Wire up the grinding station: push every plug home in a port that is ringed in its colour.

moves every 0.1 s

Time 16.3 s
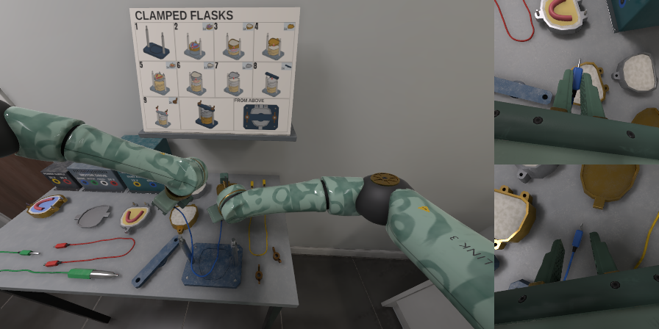C540 R478627335469581549585500553036e563563296 L439610329448581526545500590012e408529300

R499506501
R496513503
R495519505499499500500
R494522505
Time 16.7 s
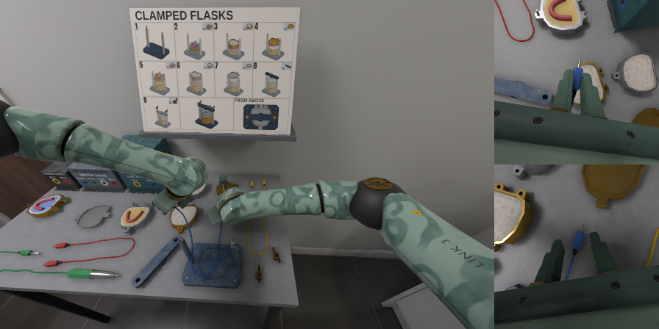C540 R476633336469582549585500553036e561566295 L439610329448581526545500590012e408529300

R496520504500499500500
R498514502
R500508500
R500504500
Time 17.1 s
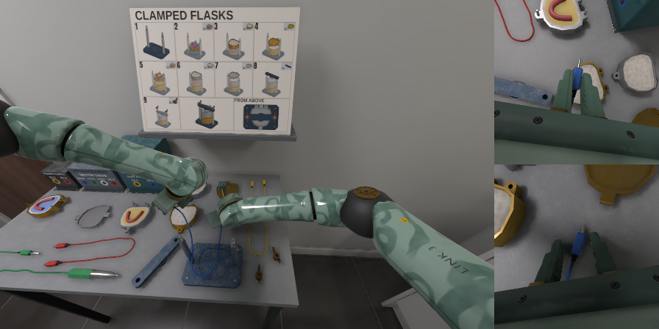C540 R475639338469582548584500554036e558570294 L439610329448581526545500590012e408529300

hold
R500500499
R500499499500500500464
hold
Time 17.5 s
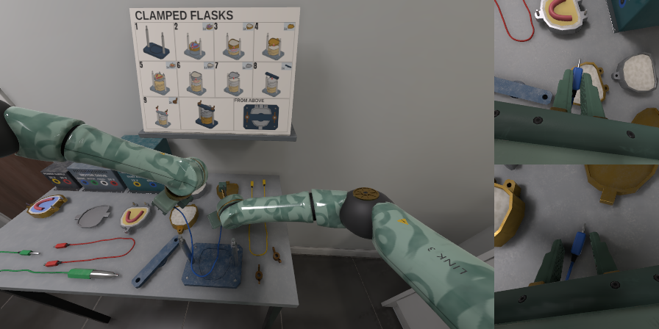C540 R475640338469582548584500554036e558570294 L439610329448581526545500590012e408529300

hold
hold
hold
hold
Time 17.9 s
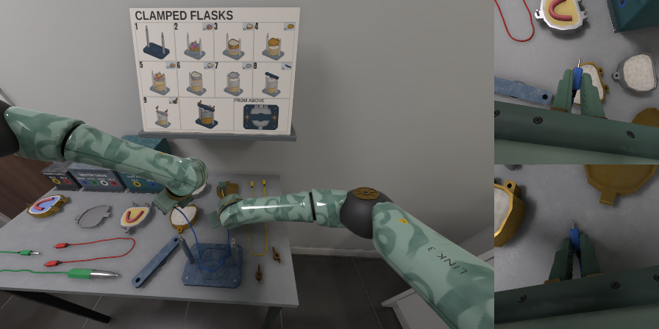C540 R475640338469582548584500554012e558570294 L439610329448581526545500590012e408529300

hold
hold
R501494500 L500497500500503500500
R502485501 L499493501500506500500
R504471501500501500500 L499488503500511500500
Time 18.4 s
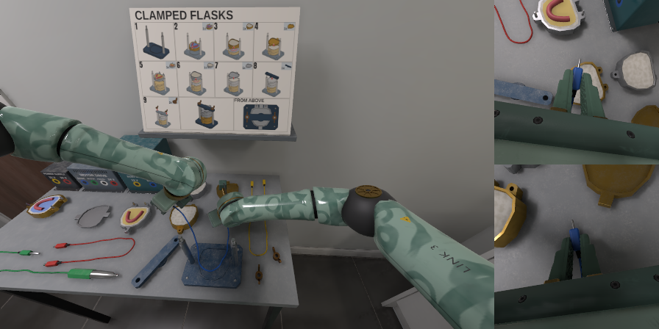C540 R476637338469582548584500554012e559568294 L439609329449581529548500587012e406529299

R507460501500502500500 L498483504500516500500
R513452500500506500500 L498476505500522500500
R521448498500510500500 L498472506500527500500
R528445495500513500500 L501469507500529500500
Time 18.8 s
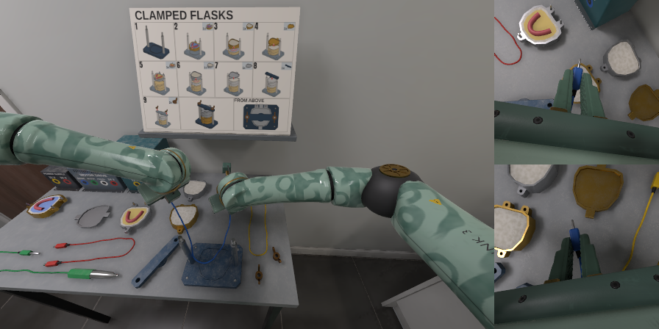C540 R482617338472581551588501547012e566556297 L439599332460581543574500568012e395528292

R533445494499516500500 L504467506500530500500
R537445494500519500500 L508465506500531500500
R538445493500521500500e515452496 L512465505500531500500
R539446492500523499500e514447492 L515465505500530500500
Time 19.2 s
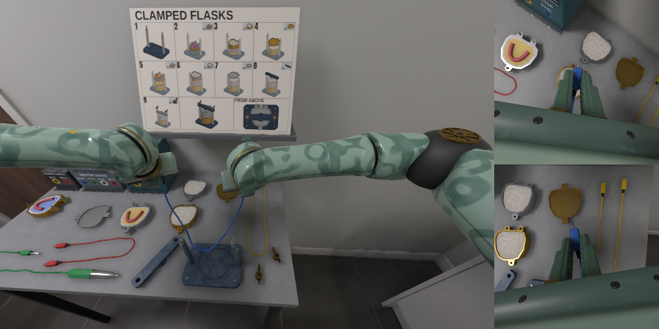C540 R497594335486581556597501522012e575538296 L442584334484581556596500528012e383528280

R539447492499524499500 L516466504500529500500
R536451492499522500500 L515470503500525500500
R531458493500519500500 L513476502500520500500
R522470495500514499500 L509484501500514500500
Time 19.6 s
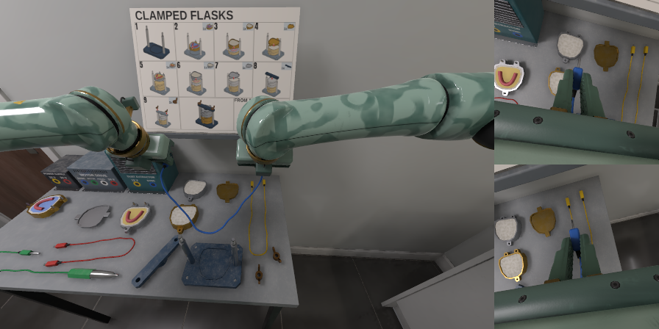C540 R512574332504582557600501491012e580518291 L448571336505581558600500491012e379528275

R514482498500509499500 L505490501500509500500
R507491499
L501498500
hold
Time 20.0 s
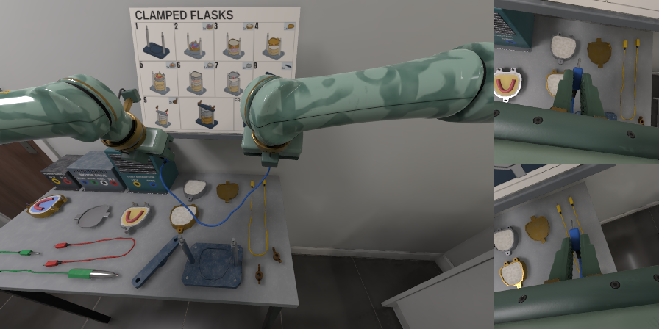C540 R516569332509582557599500483012e581514289 L449569336510581558599500483012e378528274

hold
hold
B500503500
B500507501
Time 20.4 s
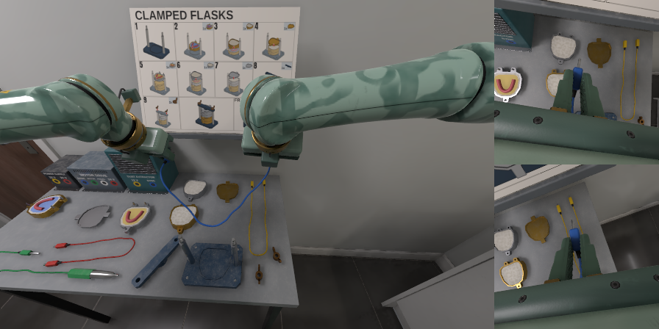C540 R516569332509582557599500483012e581514289 L449569336509581558599500484012e378528274

B500512502
B500518503
B500523504
B500527504
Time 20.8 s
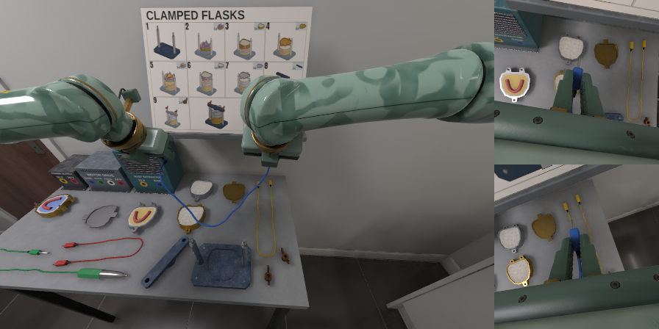C540 R516569332509582557599500483012e581514289 L449569336509581558599500484012e378528274

B500531505
B500536505
B500540506
B500544507
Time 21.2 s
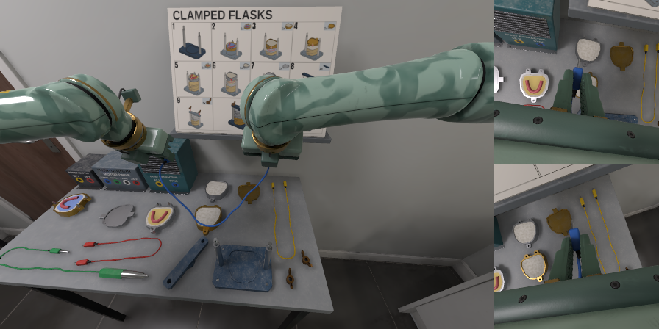C540 R516569332509582557599500483012e578514289 L449569336509581558599500484012e376528274

B500547507
B500549507
B500551508
B500553509
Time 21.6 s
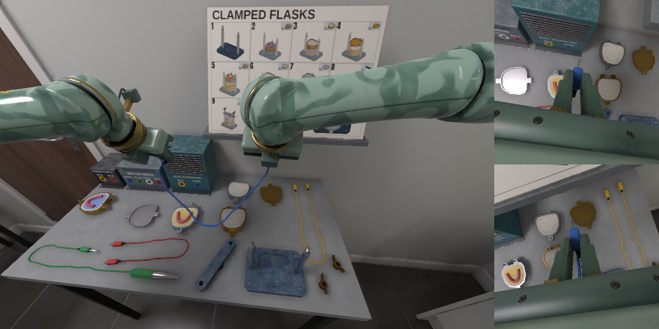C540 R516569332509582557599500483012e581514289 L449569336509581558599500484012e378528274

B500555509
B500556508
B499556508
B499556509
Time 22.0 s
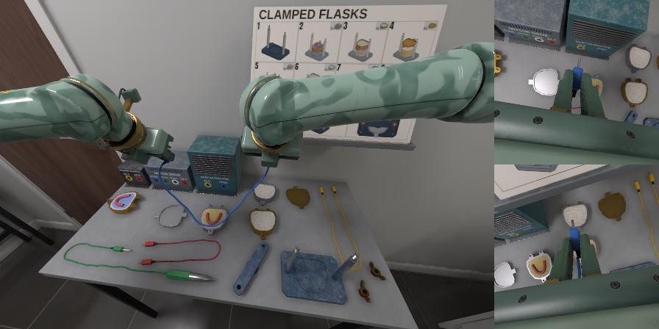C540 R516569332510582557599500483012e581514289 L450569336510581558599500484012e379528274

B500556509
B500555509
B500553508
B500551508
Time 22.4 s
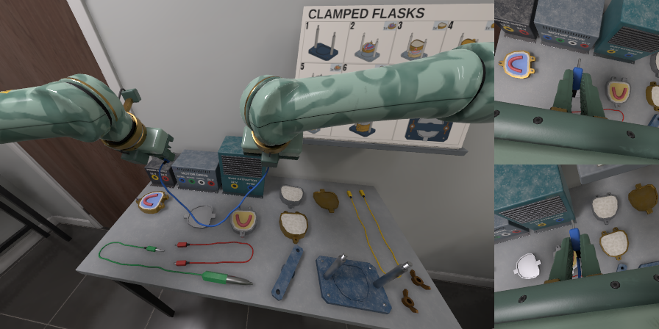C540 R516569332510582557599500483012e581514289 L450569336510581558599500484012e379528274

B500549507
B500546507
B500542507
B500539506
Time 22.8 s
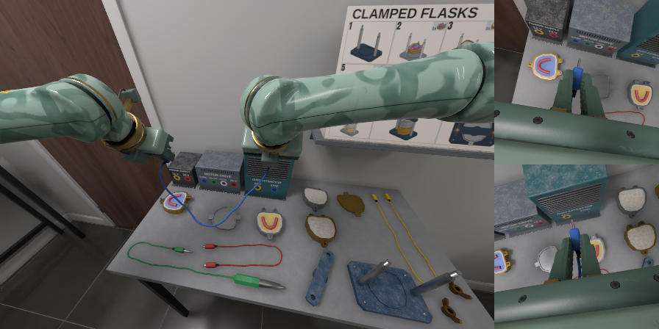C540 R516569332510582557599500483012e579514289 L450569336510581558599500484012e377528274

B500535505
B500531505
B500526504
B500522503
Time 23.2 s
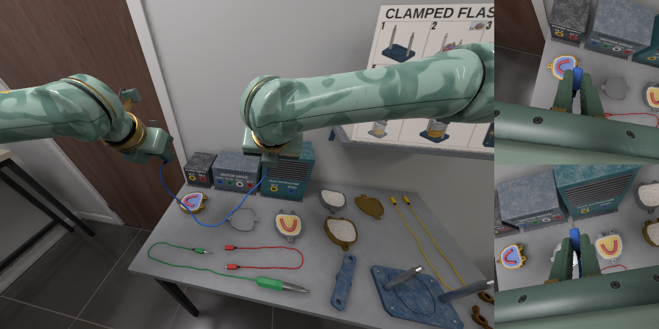C540 R516569332510582557599500483012e581514289 L450569336510581558599500483012e379528274

B500517503
B500511502
B500506501
hold
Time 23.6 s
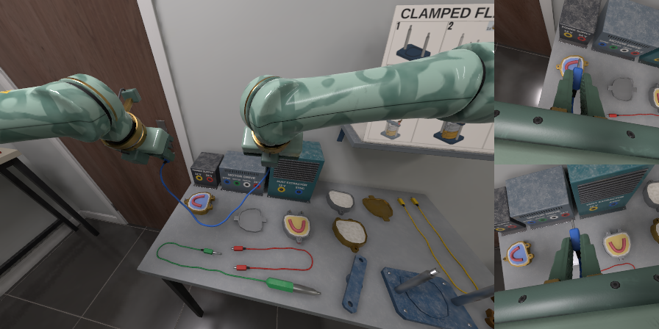C540 R516569332510582557599500483012e581514289 L450569336510581558599500483012e379528274

hold
hold
hold
hold
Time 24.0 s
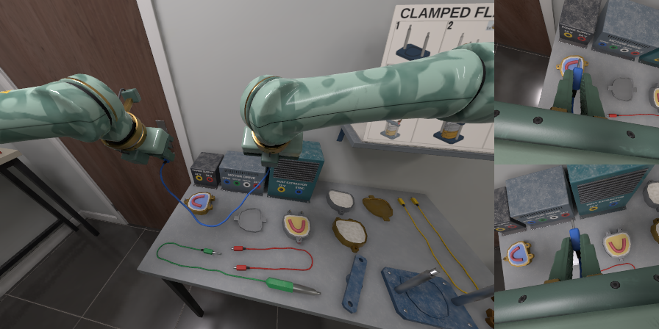C540 R516569332509582557599500483012e581514289 L450569336509581558599500484012e379528274

R504504500 L503504502
R510511502 L508511505
R520522505 L516521510
R528532507 L522531515
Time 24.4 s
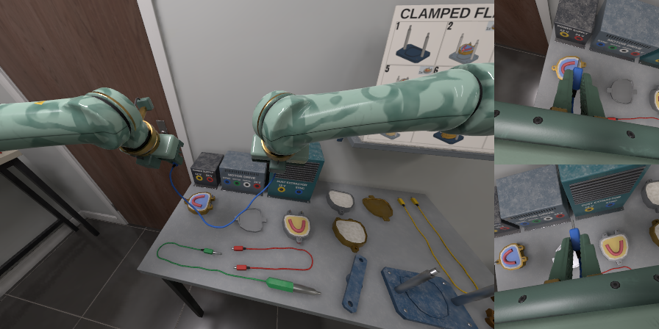C540 R522576333509582557599500483012e585517289 L454575340509581558599500484012e382529279

R535541509500501500500 L528540520500501500500
R539546509 L531545522
R540549508 L532547522501501500500
R539550506 L530549519
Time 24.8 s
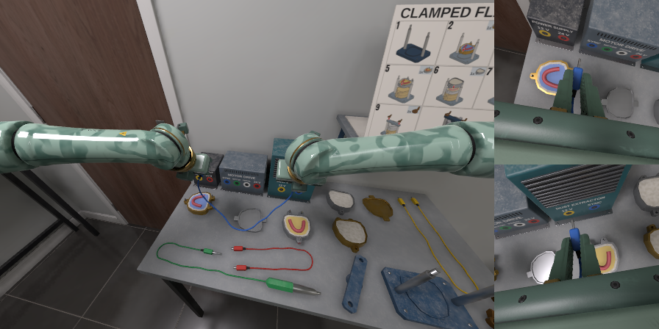C540 R538596337510582556598500482012e598532288 L467595349510581557598501483012e393536292

R533552502500501499500 L525552513501501499500
R527554499 L520554507e521529515
R520551499 L513552504501501500500e518527511
R515546501 L509547504
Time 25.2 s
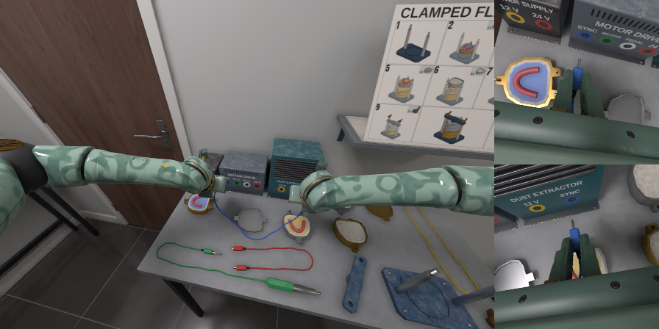C540 R549618338511582556598500481012e606547284 L475618353510581558598500482012e404548299

R510537509 L507537510500501500500
R506527515 L504528515
R504516516 L502517516
R502507513 L502507513
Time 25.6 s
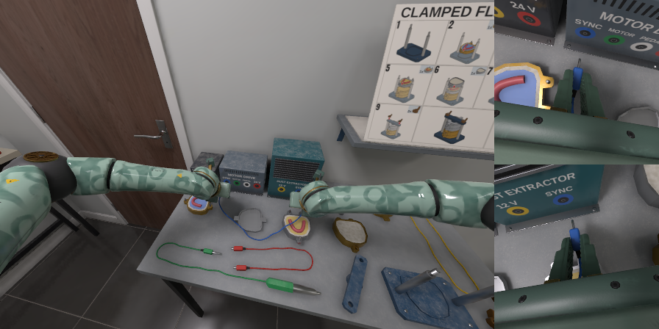C540 R551629344511582556598500481012e605555284 L477628359511581557598500481012e409555301

R501502507 L501501507
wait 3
R500499500
hold
R500498500
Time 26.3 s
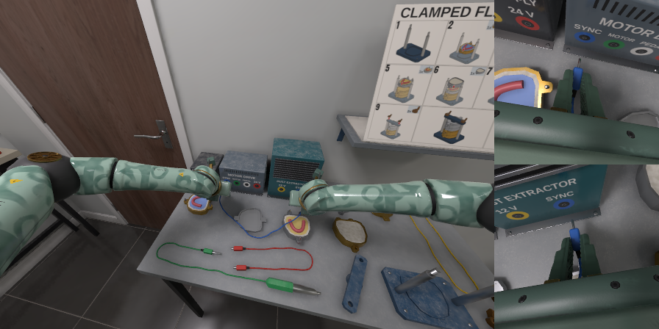C540 R551630345511582556598500481012e605556284 L477629360511581558598500481012e410556302

hold
hold
hold
R499501504 L502501506
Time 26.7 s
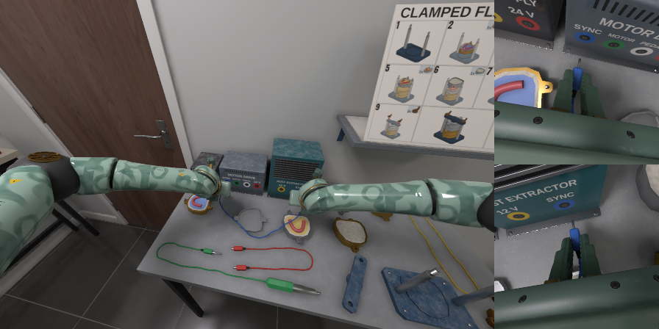C540 R551629346511582556598500481012e605555284 L477629361511581558598500481012e410556302

R497502510499499500500 L503502512
R498502512 L504502514501500500500
R499501512 L503500514
R501500511 L503499513
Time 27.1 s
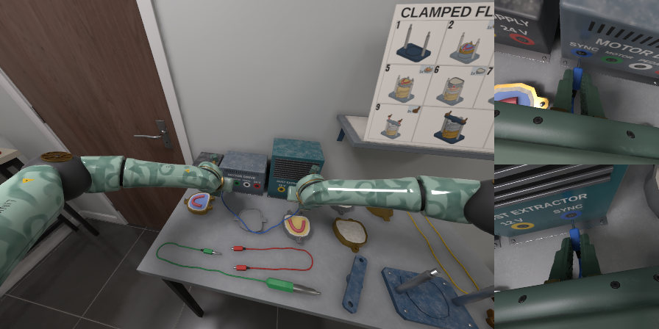C540 R551630351510582556598500482012e602556286 L479629367511581558598500481012e414557303

R502499511 L503499512
R502499510 L503500511501500499500
R503500512502500500500 L502500511
R502501509 L501500509
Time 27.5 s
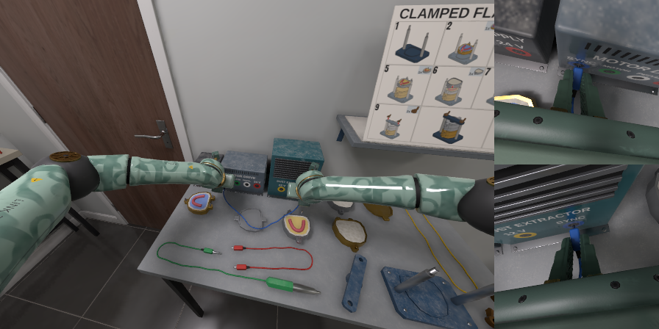C540 R551630355510582556598500482012e601556288 L480629371511580558598500481012e416557305

hold
L501500505
hold
R502500507 L501500506502501500500
R503501511502500499500 L502500510503501500500
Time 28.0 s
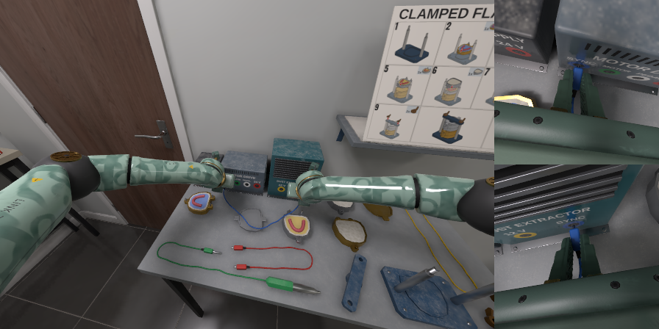C540 R551630355510582556598500482012e601557288 L480629372511580558598500481012e417557305

R503501516503500499500 L503500514503500499500
R504501515502499500500
R503500515501499501500 L502499511500500500500
R503500514501500500500
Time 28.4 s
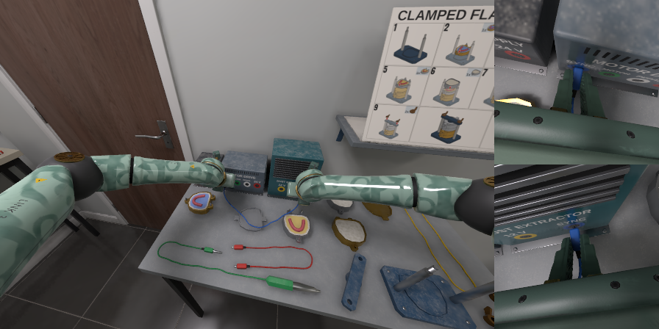C540 R551630356510583555598500482012e600557289 L480630373511580558598500481012e418558306

hold
hold
R504501518504500499500
R505501522506500499500
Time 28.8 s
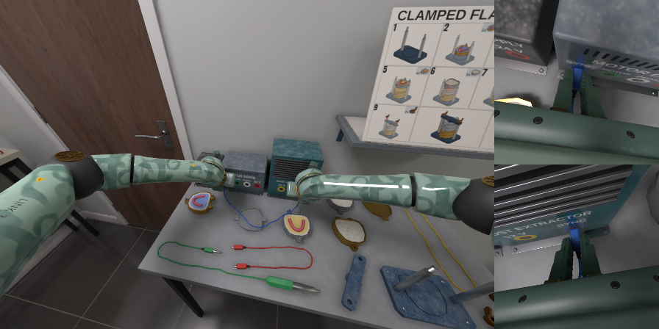C540 R552631357511582556598500482012e600557289 L480630373511581558598500481012e418557307

R505500521504500500500
R504499519501500500500
R504499519501500500500
hold
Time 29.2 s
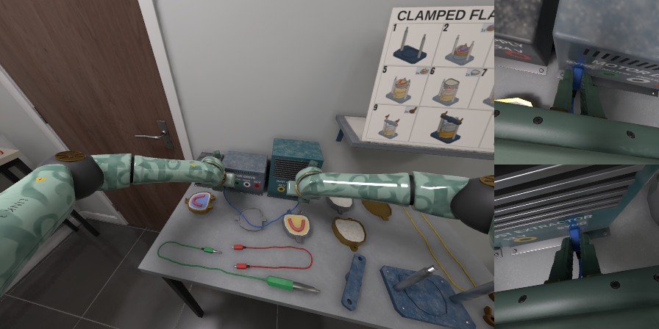C539 R552631357510584554598499483012e599557290 L480630373511581558598500481012e418557307

hold
R503499514 L502500509
R502499510 L501500506
R501499506 L501500504
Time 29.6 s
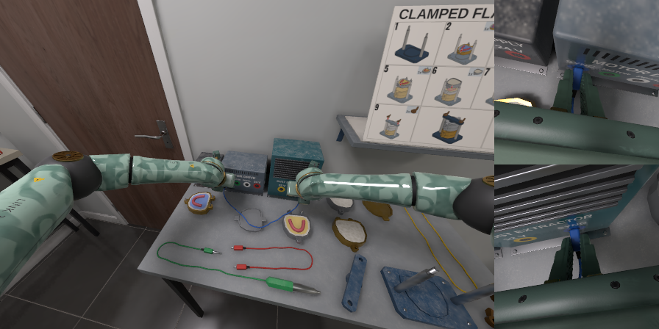C540 R551631356510583554598500482012e600557288 L480629372511581558598500481012e417557305

R500499502503500500520 L500500502501500499520
R500499502 L500500501
L500500501501500500500
hold
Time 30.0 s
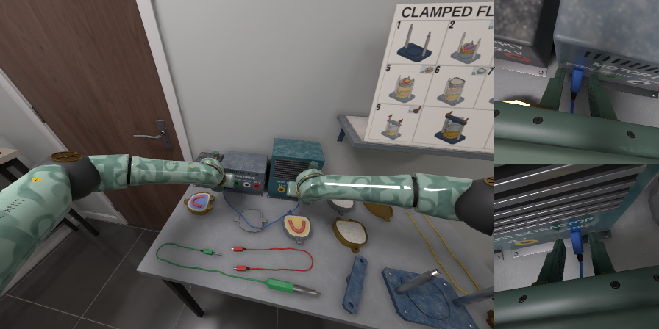C540 R551630356510582556598500482032e600557287 L480630372512580559598500481032e417557304

R500498498 L500498498
R499495495 L499495495
R498490491 L498490491
R497482483 L497481482
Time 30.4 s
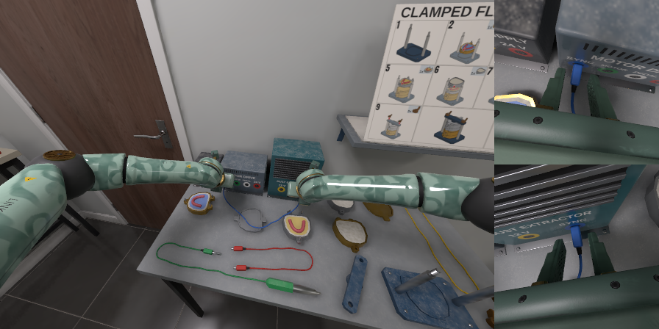C540 R551627353510582556598500482032e601555286 L479627369512580559598500481032e415556304

R495476475500499500500e510482496 L495473474
R488474469500495500500 L492469469
R481478467500490500500 L487469467500501500500
R469488467500480500500 L476477468499503500500
